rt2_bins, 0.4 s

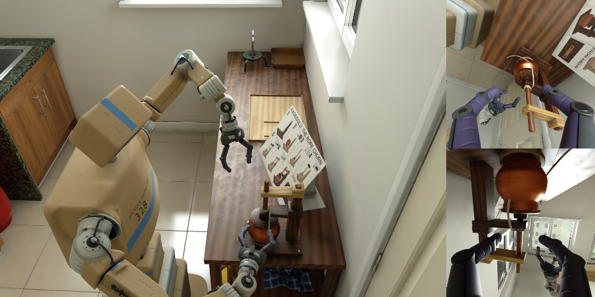R 487 -4 174, 22 97 -9, -98 22 0, 60, tips 0 -39 146, 0 38 146. L 410 193 310, 21 -31 -93, 82 57 0, 70, tips 0 43 145, 0 -43 146. Base. Camera 435 -825 1273, -6 75 -65, 100 6 -3

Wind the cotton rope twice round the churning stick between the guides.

0 99 103 155 100 138 93 132 128 128 128 128 128 128 128 127 128 128 128 128 114 128 128 128 128 128 128 128 128 128
